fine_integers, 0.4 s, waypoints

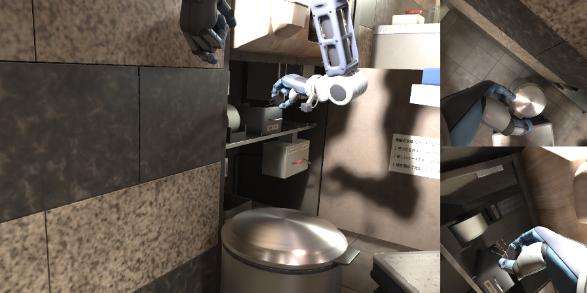R 573 -403 600, 26 -71 -65, 48 -49 73, 13, tips 15 22 104, 14 57 105, 5 38 52, -9 36 47. L 807 61 722, -57 -67 -48, -44 -24 87, 31, tips 12 -9 104, 12 -70 105, 5 -37 62, -9 -34 55. Camera 885 635 680, -14 -97 -20, -99 14 3
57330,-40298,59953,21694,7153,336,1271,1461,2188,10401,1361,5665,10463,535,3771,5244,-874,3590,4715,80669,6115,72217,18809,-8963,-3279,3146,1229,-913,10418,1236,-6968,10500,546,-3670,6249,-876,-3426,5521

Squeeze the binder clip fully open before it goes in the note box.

53147,-44683,59921,21551,7037,-3288,45,1620,3971,9828,1552,4082,10016,538,3774,5235,-871,3546,4748,80671,6136,72216,18878,-9006,-3223,3158,1233,-887,10409,1231,-6995,10494,546,-3694,6207,-875,-3365,5444
